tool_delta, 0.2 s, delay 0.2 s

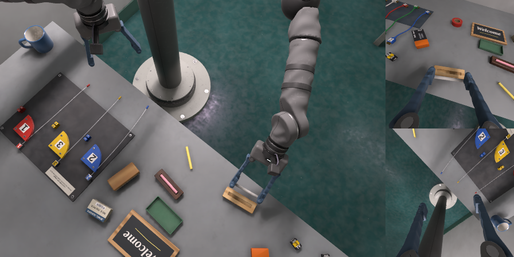R -235 680 448, 0 100 0, -95 0 -30, 124. L 160 865 77, -37 70 -62, -86 0 51, 79. Camera 931, -1 95 31, 100 1 0

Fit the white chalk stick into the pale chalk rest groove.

R500500500 L514499513500500500497
